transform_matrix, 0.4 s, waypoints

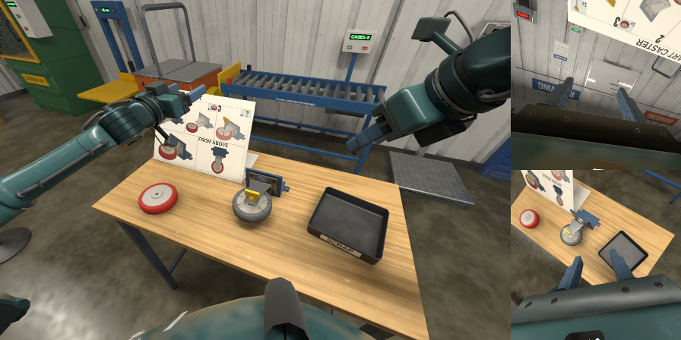R 419 -151 362, 48 27 -84, 52 -86 2, 50. L 632 246 356, 96 -29 2, 29 95 -8, 80. Base. Head 6 42. Camera 113 9 551, 74 8 -67, 11 -99 0
right matrix: 0.710 0.516 0.480 0.419 0.440 -0.857 0.270 -0.151 0.550 0.019 -0.835 0.362; gripper: 0.050
left matrix: -0.008 0.287 0.958 0.632 -0.084 0.954 -0.287 0.246 -0.996 -0.083 0.016 0.356; gripper: 0.080
base: 0.000 0.000 0.000
head: 0.107 0.731

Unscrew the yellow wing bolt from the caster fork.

right matrix: 0.695 0.572 0.437 0.426 0.506 -0.820 0.269 -0.134 0.512 0.034 -0.858 0.344
left matrix: 0.129 0.327 0.936 0.624 0.153 0.926 -0.344 0.248 -0.980 0.187 0.069 0.355
head: 0.105 0.730
